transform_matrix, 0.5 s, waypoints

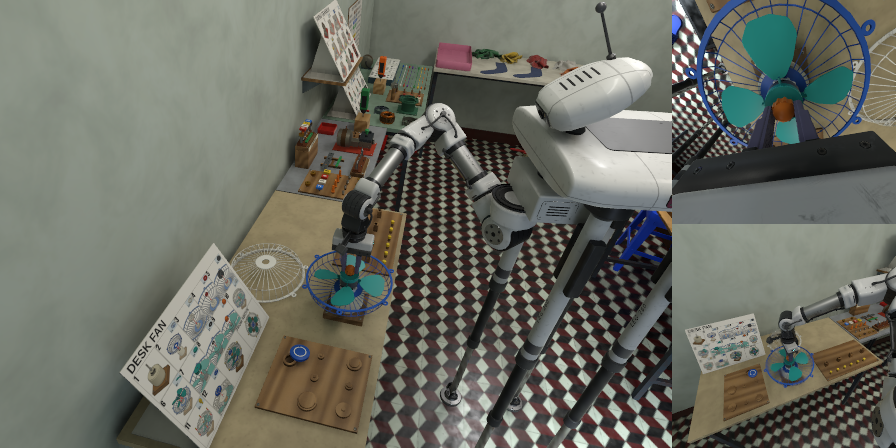R 665 29 166, 1 1 -100, 98 -20 0, 28. Base. Camera 732 970 1044, -1 -79 -61, -100 -2 5
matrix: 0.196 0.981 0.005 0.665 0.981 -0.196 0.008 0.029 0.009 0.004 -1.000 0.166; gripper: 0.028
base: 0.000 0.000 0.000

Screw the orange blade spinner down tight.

matrix: 0.115 0.993 -0.002 0.665 0.993 -0.115 0.008 0.029 0.008 -0.002 -1.000 0.166; gripper: 0.039
base: -0.001 0.000 0.000
